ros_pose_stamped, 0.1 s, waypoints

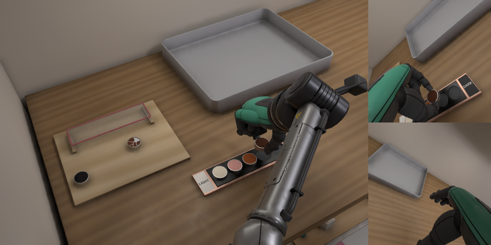R 464 44 1121, 0 0 -100, 100 0 0, 96, tips 15 -12 123, 21 106 124, 4 106 125, -13 107 122, -28 104 102. L 482 305 849, 0 1 -100, -99 -16 0, 13, tips 15 -27 124, 16 -66 125, 7 -45 63, -10 -42 56, -22 -41 51. Base. Camera 96 556 1360, 68 -17 -71, -29 -96 -4
right_pose: {position: {x: 0.4637, y: 0.0437, z: 1.1214}, orientation: {x: -0.707, y: -0.707, z: 0.000, w: 0.000}}
right_gripper: {position: 0.0960}
right_thumb: {thumb_x: 0.0149, thumb_y: -0.0120, thumb_z: 0.1231}
right_index: {index_x: 0.0211, index_y: 0.1056, index_z: 0.1242}
right_middle: {middle_x: 0.0039, middle_y: 0.1063, middle_z: 0.1253}
right_ring: {ring_x: -0.0126, ring_y: 0.1067, ring_z: 0.1216}
right_little: {little_x: -0.0282, little_y: 0.1044, little_z: 0.1022}
left_pose: {position: {x: 0.4816, y: 0.3048, z: 0.8486}, orientation: {x: -0.763, y: 0.647, z: 0.004, w: 0.002}}
left_gripper: {position: 0.0134}
left_thumb: {thumb_x: 0.0153, thumb_y: -0.0269, thumb_z: 0.1242}
left_index: {index_x: 0.0158, index_y: -0.0658, index_z: 0.1253}
left_middle: {middle_x: 0.0066, middle_y: -0.0449, middle_z: 0.0633}
left_ring: {ring_x: -0.0101, ring_y: -0.0421, ring_z: 0.0565}
left_little: {little_x: -0.0217, little_y: -0.0413, little_z: 0.0514}
base: {forward: 0.0000, left: 0.0000, turn_left: 0.000}

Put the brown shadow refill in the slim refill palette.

right_pose: {position: {x: 0.4635, y: 0.0438, z: 1.1216}, orientation: {x: -0.707, y: -0.707, z: 0.000, w: 0.000}}
left_pose: {position: {x: 0.4792, y: 0.3007, z: 0.8454}, orientation: {x: -0.766, y: 0.643, z: 0.003, w: 0.002}}
left_gripper: {position: 0.0000}
left_thumb: {thumb_x: 0.0161, thumb_y: -0.0386, thumb_z: 0.1215}
left_index: {index_x: 0.0171, index_y: -0.0548, index_z: 0.1224}
left_middle: {middle_x: 0.0066, middle_y: -0.0444, middle_z: 0.0636}
left_ring: {ring_x: -0.0101, ring_y: -0.0426, ring_z: 0.0560}
left_little: {little_x: -0.0213, little_y: -0.0412, little_z: 0.0513}
base: {forward: -0.0006, left: 0.0001, turn_left: 0.000}
